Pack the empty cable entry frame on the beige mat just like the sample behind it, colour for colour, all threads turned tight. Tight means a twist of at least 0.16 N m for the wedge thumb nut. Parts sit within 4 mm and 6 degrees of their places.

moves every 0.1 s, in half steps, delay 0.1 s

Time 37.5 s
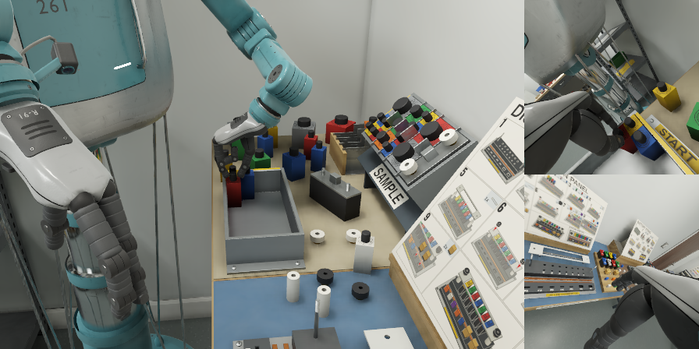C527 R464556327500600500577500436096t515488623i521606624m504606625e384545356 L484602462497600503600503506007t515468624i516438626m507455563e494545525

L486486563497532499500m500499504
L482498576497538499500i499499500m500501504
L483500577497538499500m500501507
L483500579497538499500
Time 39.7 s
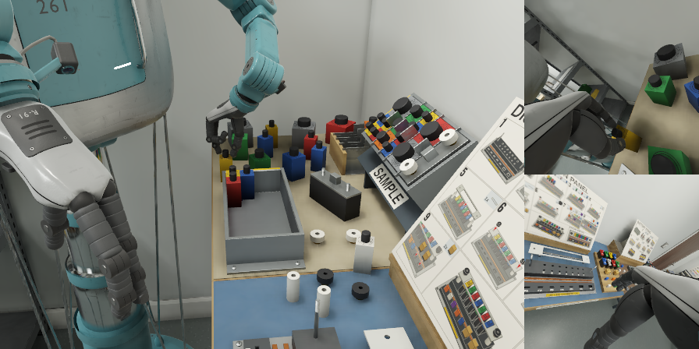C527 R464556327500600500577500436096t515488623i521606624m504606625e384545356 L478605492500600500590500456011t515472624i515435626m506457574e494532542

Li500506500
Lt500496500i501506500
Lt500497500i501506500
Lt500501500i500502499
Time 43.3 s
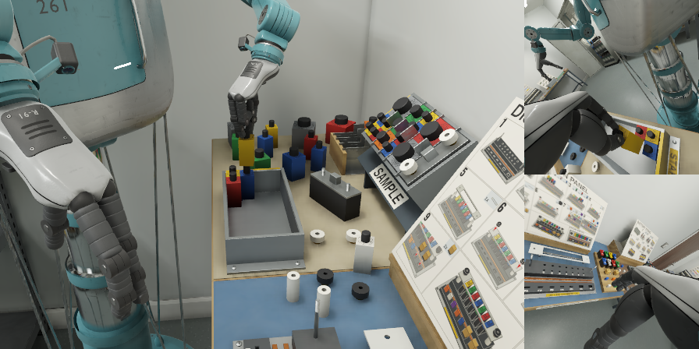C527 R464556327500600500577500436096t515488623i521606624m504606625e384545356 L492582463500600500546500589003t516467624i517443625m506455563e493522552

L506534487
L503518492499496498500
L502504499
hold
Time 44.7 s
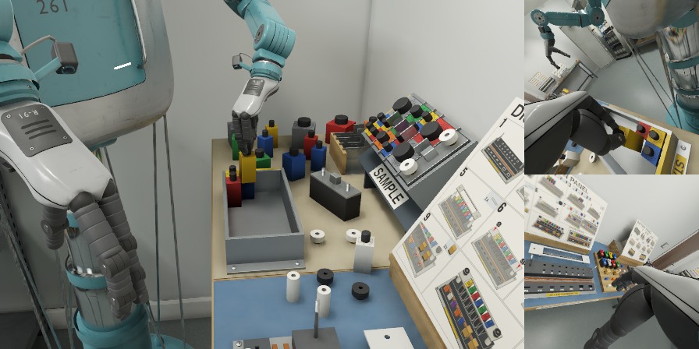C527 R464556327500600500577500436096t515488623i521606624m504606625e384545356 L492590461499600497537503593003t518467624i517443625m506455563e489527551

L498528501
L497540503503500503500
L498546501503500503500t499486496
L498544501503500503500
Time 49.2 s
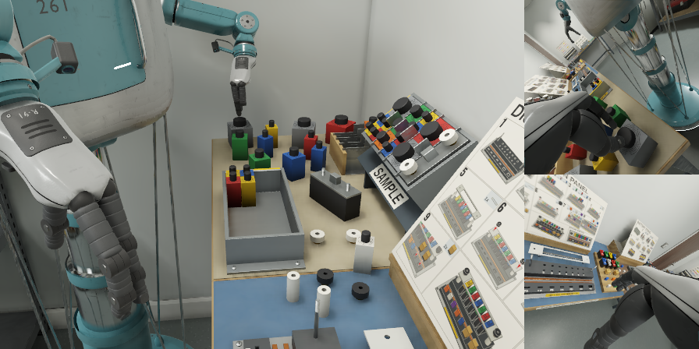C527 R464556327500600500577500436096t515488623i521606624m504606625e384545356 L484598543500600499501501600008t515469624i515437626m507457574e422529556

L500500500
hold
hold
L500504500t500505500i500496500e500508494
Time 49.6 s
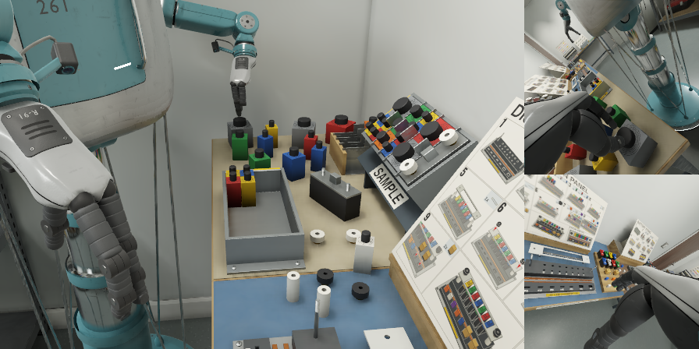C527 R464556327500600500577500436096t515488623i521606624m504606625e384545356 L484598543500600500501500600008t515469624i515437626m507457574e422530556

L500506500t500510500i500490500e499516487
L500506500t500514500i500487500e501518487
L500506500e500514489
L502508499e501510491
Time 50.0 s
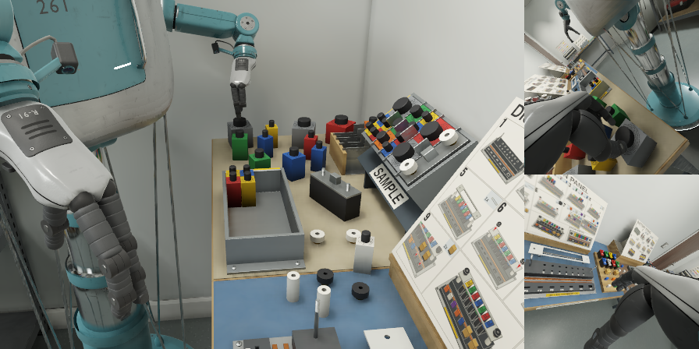C527 R464556327500600500577500436096t515488623i521606624m504606625e384545356 L484599543500600499501501600024t515480624i515426626m507457574e422532554

L500508500
L500508500i500499500
L500510500
L500520500
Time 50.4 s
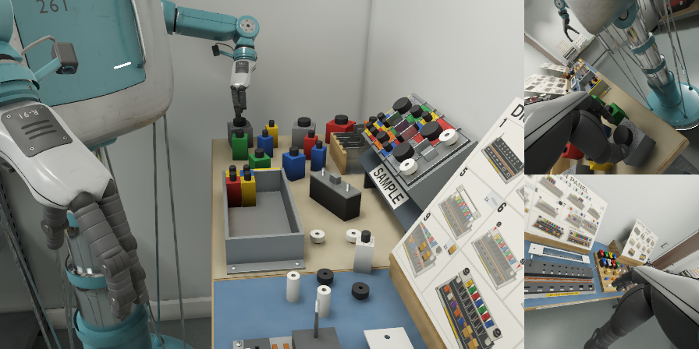C527 R464556327500600500577500436096t515488623i521606624m504606625e384545356 L484601543500600500501500600029t515484624i515423626m507457574e423534552

L500528500502500499500
L500522500
hold
L500500500
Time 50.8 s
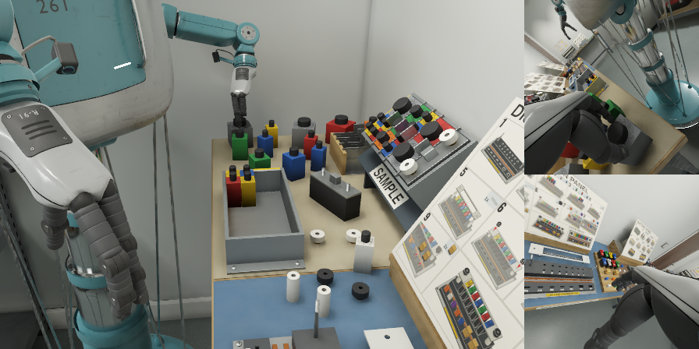C527 R464556327500600500577500436096t515488623i521606624m504606625e384545356 L484605543500600500501500600029t515484624i515423626m507457574e423535551

hold
Lt500497500i500503500
Lt500495500i500505500
Lt500495500i500505500
Lt500496500i500506500
Lt500496500i500506500
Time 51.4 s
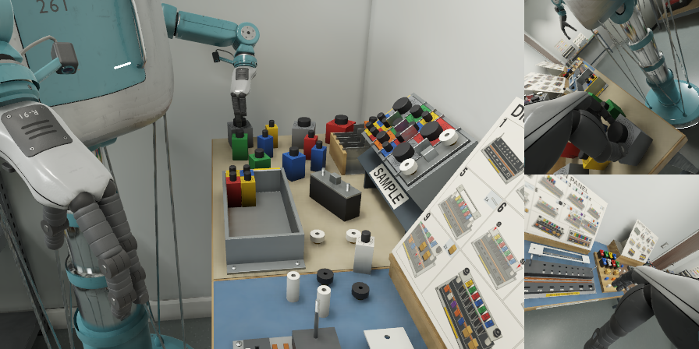C527 R464556327500600500577500436096t515488623i521606624m504606625e384545356 L484605543500600500501500600024t515480624i515427626m507457574e423535551

Lt500496500i500506500
Lt500496500i500500499
Lt501493499i501509498m500500499
Lt501484496i502517495m500500497
Lt502478493i503525492
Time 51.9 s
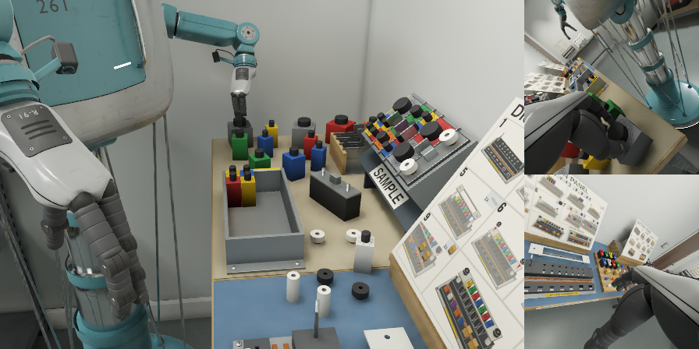C527 R464556327500600500577500436096t515488623i521606624m504606625e384545356 L484605543500600500501500600018t515477624i515431625m507456574e423535552

L500494500m500500497
L500468500t502477493i504524492m500500497
L501436497m500500497e485492501
L502410493m500500497e484494498
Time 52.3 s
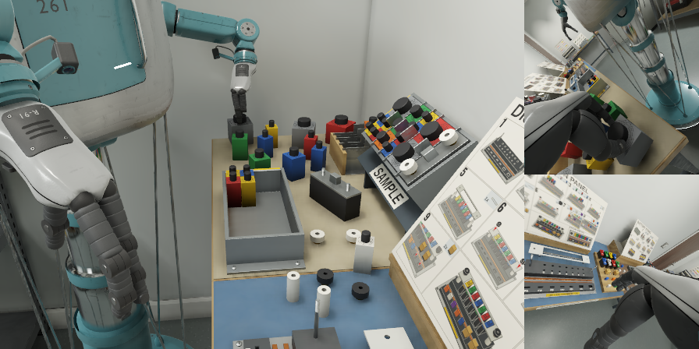C527 R464556327500600500577500436096t515488623i521606624m504606625e384545356 L484598543500600500501500600017t515476624i516432625m507456569e422534552

L505402479e488490502
L513428446498502501500m500500497
L522464412498506501500
L528488395500508500500m500500497
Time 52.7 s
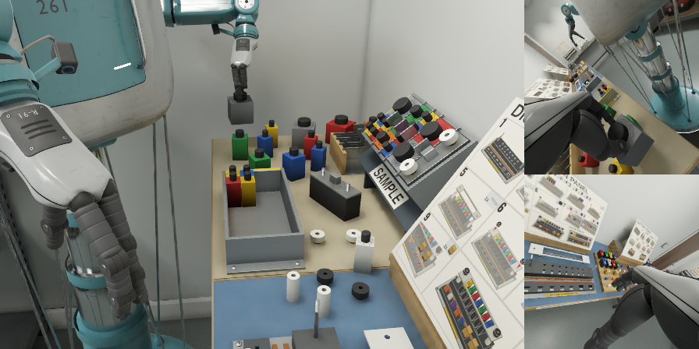C527 R464556327500600500577500436096t515488623i521606624m504606625e384545356 L486584535500600500502500600017t515476624i516432625m507456566e420533552

L529496390500506500500
L529500390498506501500
L529500390497506499500m500499498
L529498390499506498500
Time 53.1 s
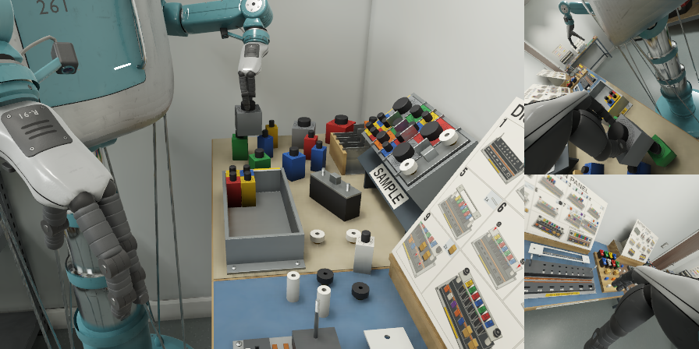C527 R464556327500600500577500436096t515488623i521606624m504606625e384545356 L493584509500600500508500600017t515476624i516432625m507456564e430541549

L528498389500506500500
L528498389498506501500
L529498390497506499500
L527498391497506499500
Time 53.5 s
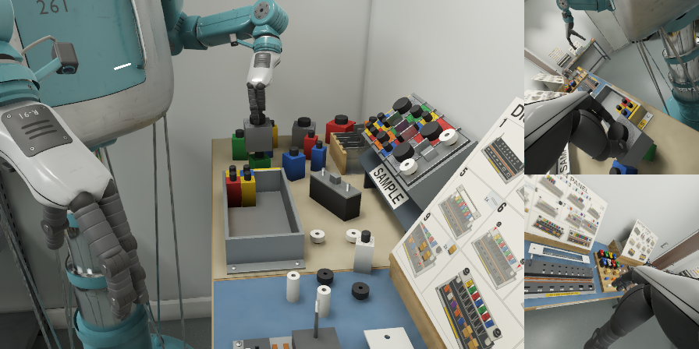C527 R464556327500600500577500436096t515488623i521606624m504606625e384545356 L498584489500600501511500599017t515476624i516432625m507455563e441547546

L526500396500506500500
L522510412500506500500
L516518436
L508514465
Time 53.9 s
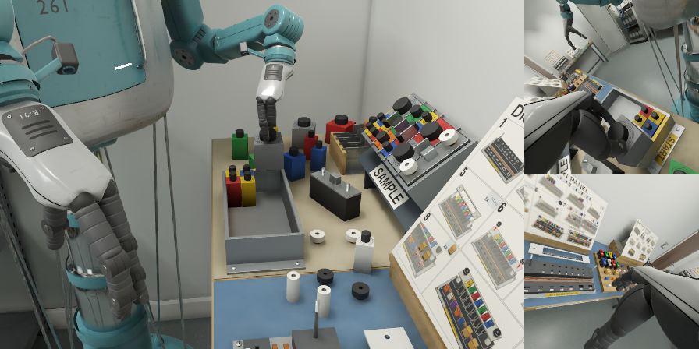C527 R464556327500600500577500436096t515488623i521606624m504606625e384545356 L503586468500600501516499599017t515476624i516432625m507455563e458555534

hold
hold
hold
L500500500
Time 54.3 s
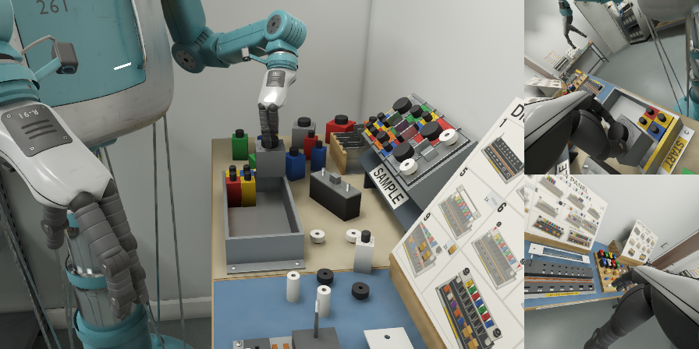C527 R464556327500600500577500436096t515488623i521606624m504606625e384545356 L504587466500600500516500599017t515476624i516432625m507455563e459555533

hold
hold
hold
L500502500500496500500
L499508498498494501500
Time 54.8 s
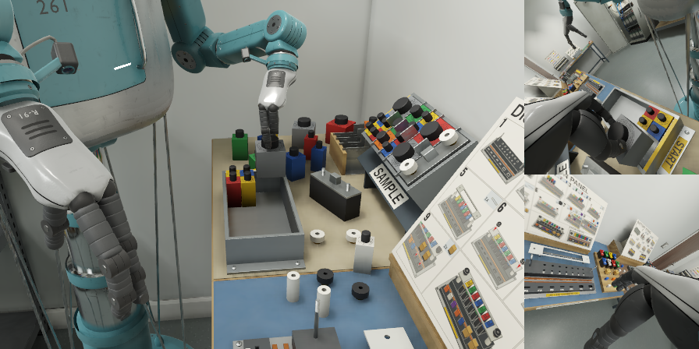C527 R464556327500600500577500436096t515488623i521606624m504606625e384545356 L504587466500600500515500599017t515476624i516432625m507455563e458555533

L497512499500494500500t503477493
L496512501e487504494
L496512501500500500500
L496516501
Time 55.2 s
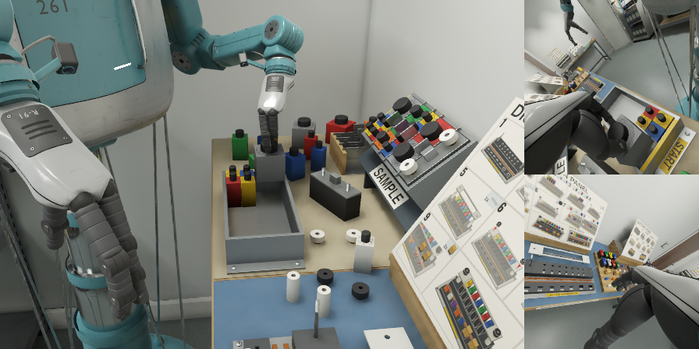C527 R464556327500600500577500436096t515488623i521606624m504606625e384545356 L503589466500600500512500599017t515476624i516432625m507455563e456556533

L496524500
L497530499503500501500
L500538500504500500500
L501542502
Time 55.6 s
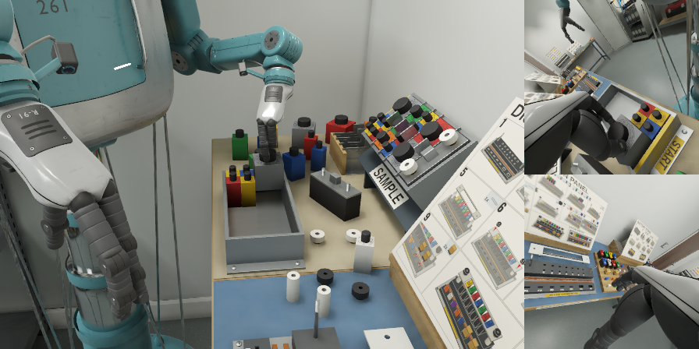C527 R464556327500600500577500436096t515488623i521606624m504606625e384545356 L503596466499600501513499599017t515476624i516432625m507455563e454556532

L501538502502500499500
L499530503
L500520500
L500512500
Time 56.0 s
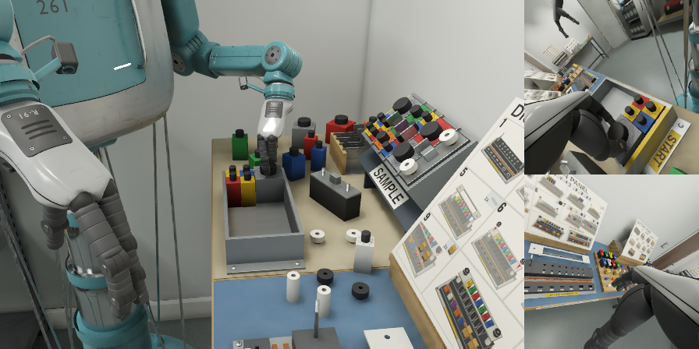C527 R464556327500600500577500436096t515488623i521606624m504606625e384545356 L503603466499600502513498599017t515476624i516432625m507455563e453557532

hold
L500500500
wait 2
L500500500t502488497i501512497
Lt501500500i500501500
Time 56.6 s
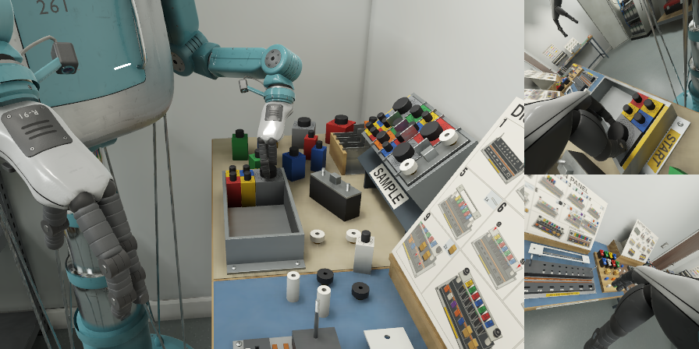C527 R464556327500600500577500436096t515488623i521606624m504606625e384545356 L503604466500600502513498599018t515476624i516432625m507455563e453557531

Lt500501500i500499500
Lt500501500i500498500
L500500500t500501500i500498500
Lt500502500i500497500
hold
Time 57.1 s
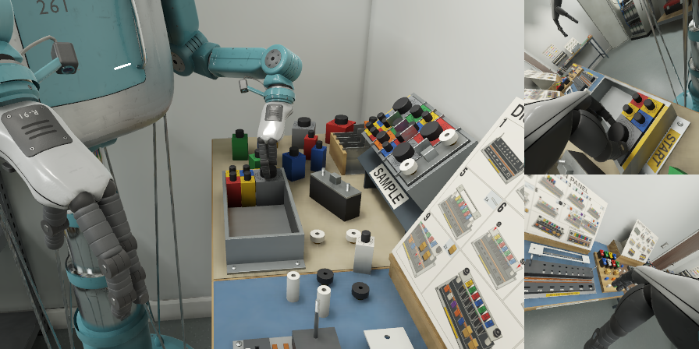C527 R464556327500600500577500436096t515488623i521606624m504606625e384545356 L503604466500600502513498599022t515480624i516430625m507455563e453557531

hold
L501486502i500499500m500501503
L505458507m500501506e508498503
L522452524500498500500m500500507e514494509
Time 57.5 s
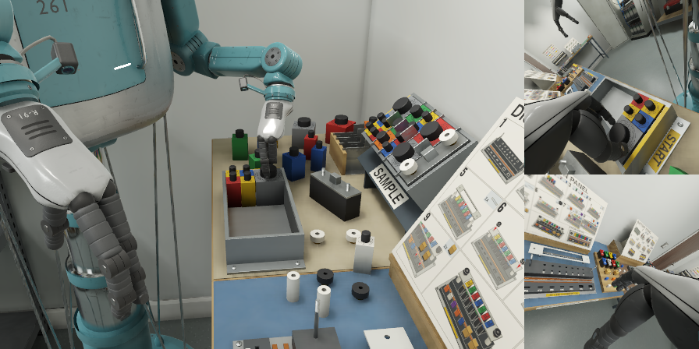C527 R464556327500600500577500436096t515488623i521606624m504606625e384545356 L503602467500600502513498599024t515481624i516427625m507456564e453557532

L547468550500494500500m500500506
L565486569500490500500i499499500m499500506
L573496577498490501500t500499500
L576500574498490501500
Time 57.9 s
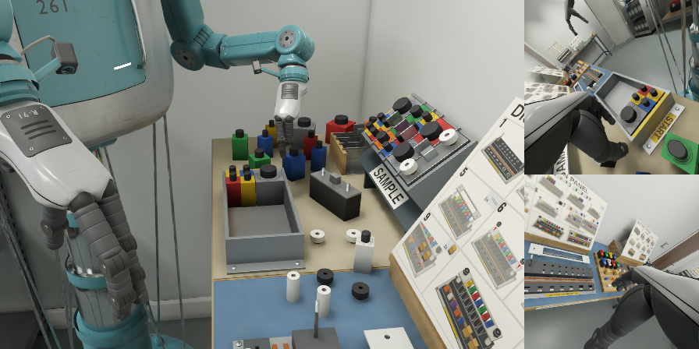C527 R464556327500600500577500436096t515488623i521606624m504606625e384545356 L515596480499600501507499600024t515481624i515426625m506457573e459553537

L582500567500490500500m500500501e542488508
L587500559500490500500
L591500553499490498500
L594500545499490498500
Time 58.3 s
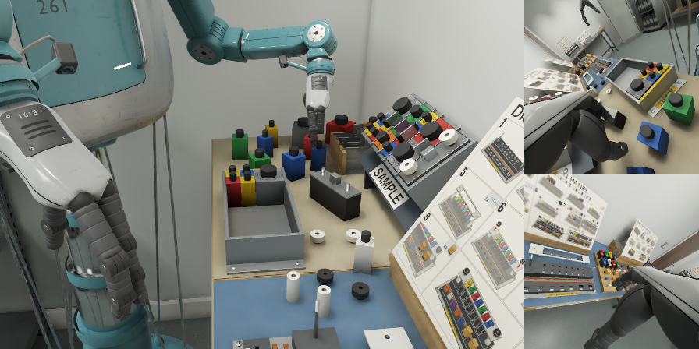C527 R464556327500600500577500436096t515488623i521606624m504606625e384545356 L533596493499600500500500600024t516480624i515426625m506457574e470550538

L598500537501492497500
L600500530501492497500
L602500525500490500500
L590500521500492500500
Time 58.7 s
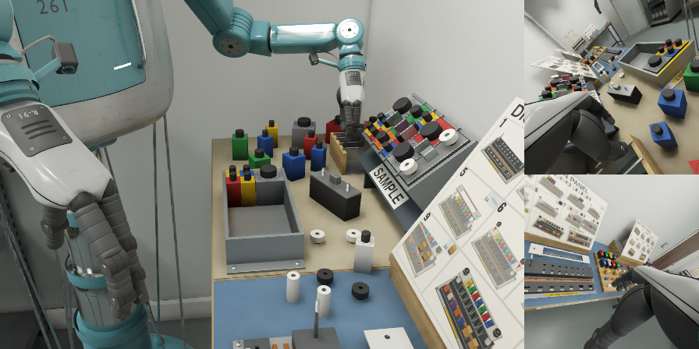C527 R464556327500600500577500436096t515488623i521606624m504606625e384545356 L554596499499600500493500600024t516480624i515426625m506457574e487545534

L570500516499494498500
L544502509501496497500
L519500504
L505500502
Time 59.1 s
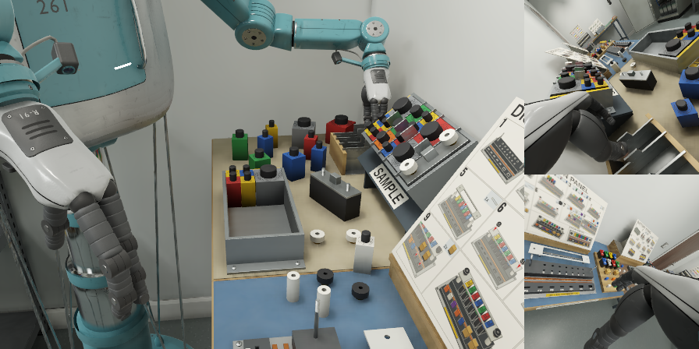C527 R464556327500600500577500436096t515488623i521606624m504606625e384545356 L564596502500600499490501600024t516480624i515426625m506457574e496541530

hold
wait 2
L499504498t500495500i500506500
L500508500t499489500i500511500
L500510500500498500500t499489500i500512500
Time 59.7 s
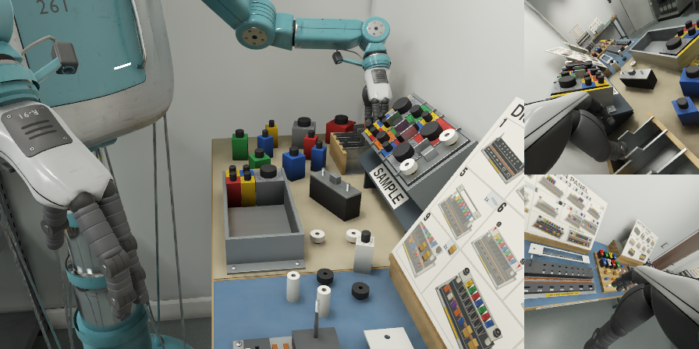C527 R464556327500600500577500436096t515488623i521606624m504606625e384545356 L565596502500600500490500600022t516479624i515427625m506457574e496540530

L500510500t500497499i500504499
L500510500t501490498i501511497m500500498
L500512500t500498500i500502500m500500501
L500522500t501495499i501506499m500500499
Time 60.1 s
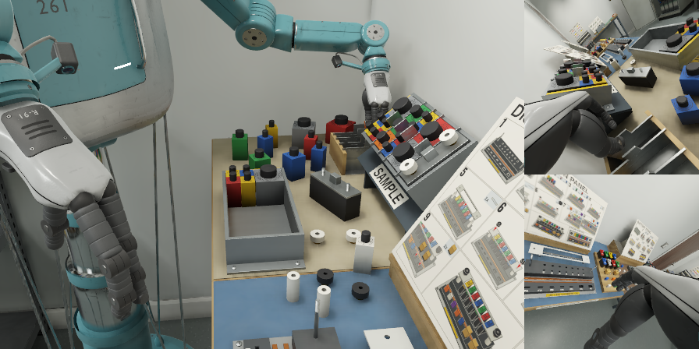C527 R464556327500600500577500436096t515488623i521606624m504606625e384545356 L565598502500600500489500599007t515470624i515438625m506456574e496541529

L500530500t501489496i502512496m500500498
L500522500t500502500i500499500m500500501
Lt500497499i500503499m500500499
Lt500494498i501505498m500500497
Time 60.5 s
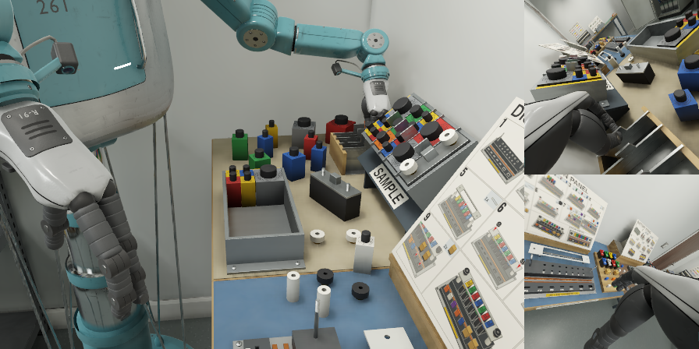C527 R464556327500600500577500436096t515488623i521606624m504606625e384545356 L565603502500600500489500599000t516462622i517447623m506457572e497541527

Lt501491498m500500497
Lt501494499i501504499m500500497
Lt500497500i500503500m500500497
L500494500t500498500i500503500
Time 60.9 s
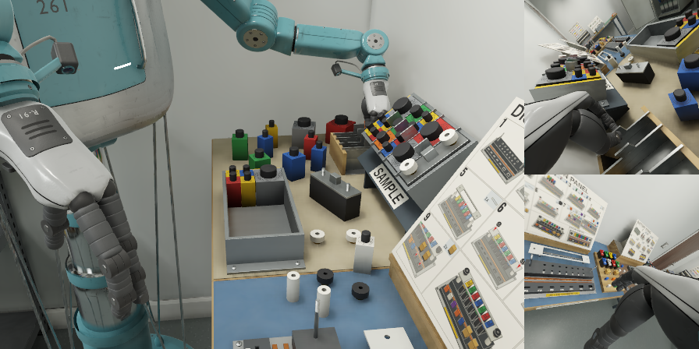C527 R464556327500600500577500436096t515488623i521606624m504606625e384545356 L565603502500600500489500599000t516461622i517446623m506456570e497541527

L500468500m500500497
L500438500m500500497
L498410501m500500497
L492398497i500502499m500500497
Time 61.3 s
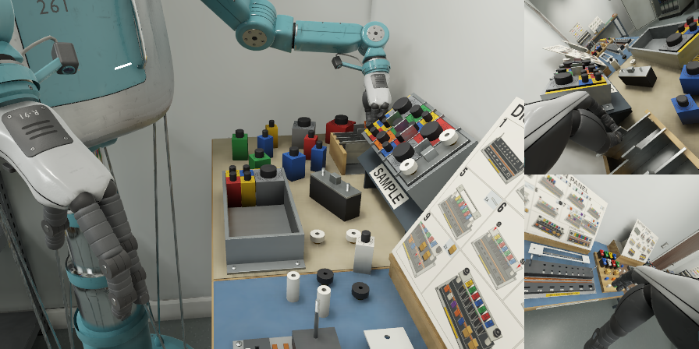C527 R464556327500600500577500436096t515488623i521606624m504606625e384545356 L565597502500600500489500599000t516462623i517447624m506456566e496541530

L462418485499502503500m500499498
L426450470499504503500e447524525
L402480463501506502500e428538519
L394494459500508500500t500498500i500502500
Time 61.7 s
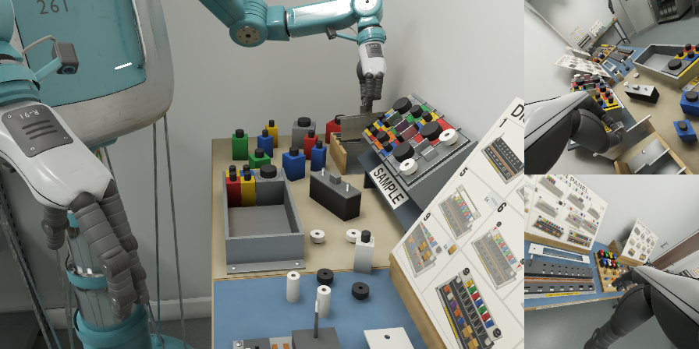C527 R464556327500600500577500436096t515488623i521606624m504606625e384545356 L554579498500600500491500600000t516462623i517447624m506455563e486543537

L395500455498508501500
L397500450498508501500
L401502444499508503500t500497499i500503499m500500501
L405502436499508503500i501504499
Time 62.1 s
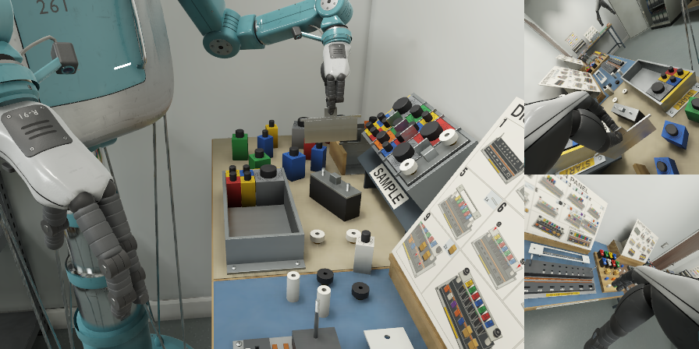C527 R464556327500600500577500436096t515488623i521606624m504606625e384545356 L532579488500600500497500600000t515462623i516446624m506455563e471549539

L411500429498508501500t501496499e453524484
L417500423500508500500e463524476
L421500417500506500500e473522470
L426498413498506501500t500496499e480522465
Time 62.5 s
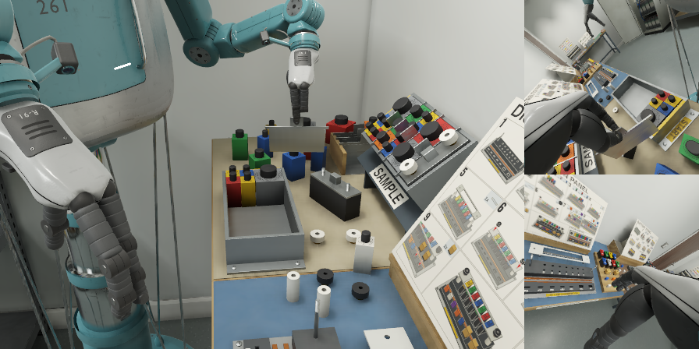C527 R464556327500600500577500436096t515488623i521606624m504606625e384545356 L516580475500600500501500600000t516461623i517447625m506455564e464553536

L429500411498508501500e484522459
L433506416498508501500e486522458
L450524436e481516469
L468538461e478510481
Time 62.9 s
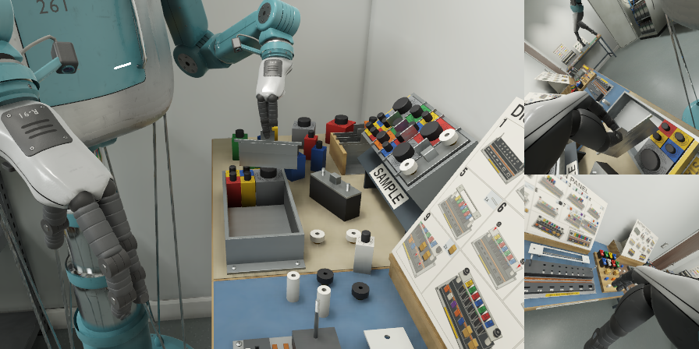C527 R464556327500600500577500436096t515488623i521606624m504606625e384545356 L499581455500600500507500600000t515461623i517447625m506455564e459558527

L485532484500502500500e484504491
hold
L500502500
hold
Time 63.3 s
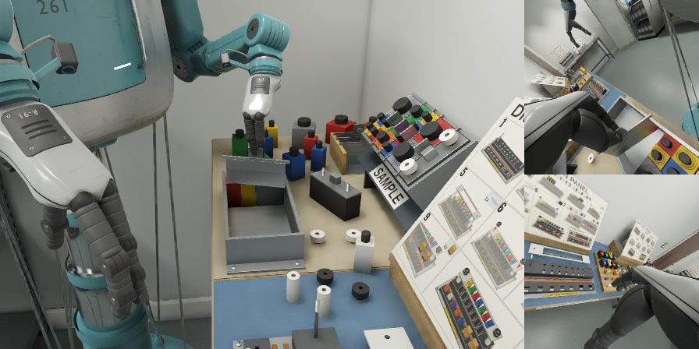C527 R464556327500600500577500436096t515488623i521606624m504606625e384545356 L497586451500600500508500600000t515461623i517447625m506455564e457559526

hold
hold
hold
L502504499501500502500
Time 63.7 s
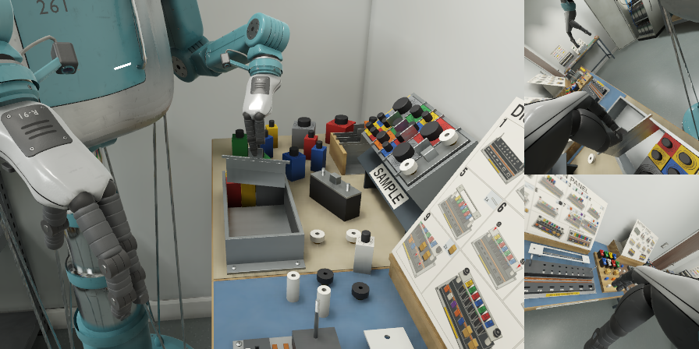C527 R464556327500600500577500436096t515488623i521606624m504606625e384545356 L497586451500600500508500600000t515461623i517447625m506455564e457559526

L502508499501500504500
L502512499
L500516500
L498522501
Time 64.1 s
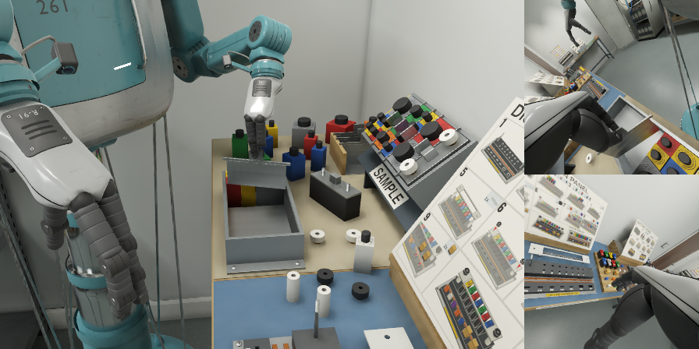C527 R464556327500600500577500436096t515488623i521606624m504606625e384545356 L497588451499600500508500600000t515461623i517447625m506455564e457559525

L499526503500498500500
L500532511500484500500
L499536520500470500500
L499536524500462500500t501496499
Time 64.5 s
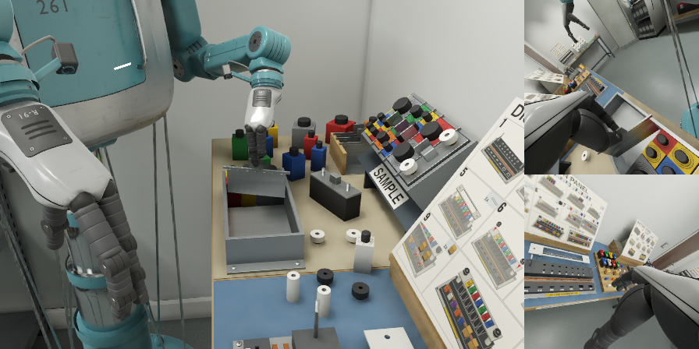C527 R464556327500600500577500436096t515488623i521606624m504606625e384545356 L497593452498600500503500600000t515461623i517447625m506455564e454559526

L499534524500464500500
L499528520499476498500e466490517
L499522513e492488524
L498516507
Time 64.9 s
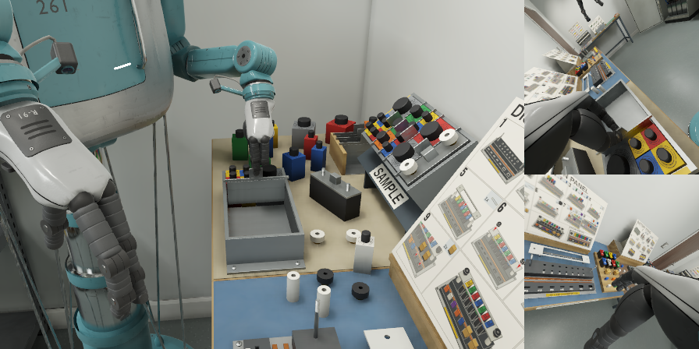C527 R464556327500600500577500436096t515488623i521606624m504606625e384545356 L496600457498600500480500598000t516461624i517447625m506455564e443558528

L500512504
hold
hold
hold
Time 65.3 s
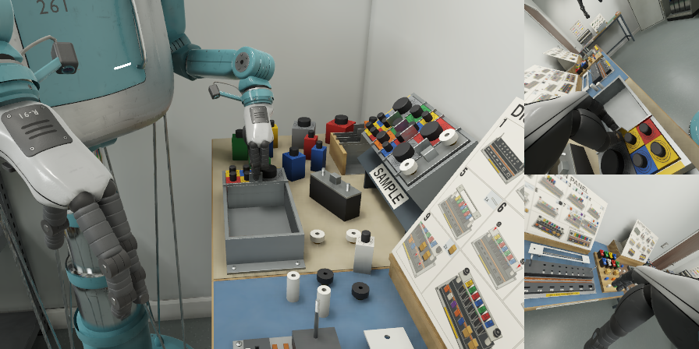C527 R464556327500600500577500436096t515488623i521606624m504606625e384545356 L496602458499600500479500598000t516461624i517447625m506455564e443557531

Lt501497499i500503499
Lt500499500i500501500
L500500500t500501500i500499500
Lt500502500i500499500
Lt500502500i500498500
Lt500502500i500498500
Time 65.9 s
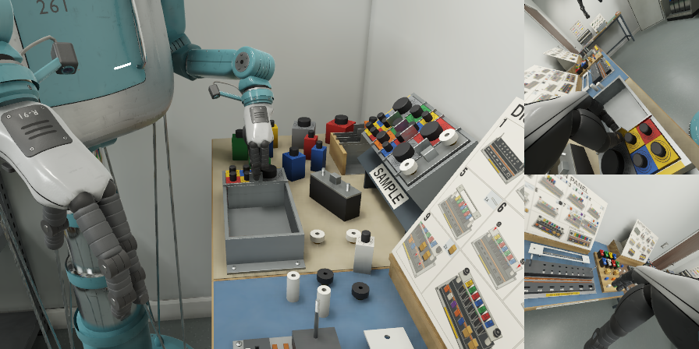C527 R464556327500600500577500436096t515488623i521606624m504606625e384545356 L496602458499600500480500598000t515463624i517445625m506455564e443557531

Li500497500
Li499497500m500501505
L501496502t500502500i499497500m500500504
L507472506500498500500i499497501m500499504
L517450517500496500500t500502501m500499504
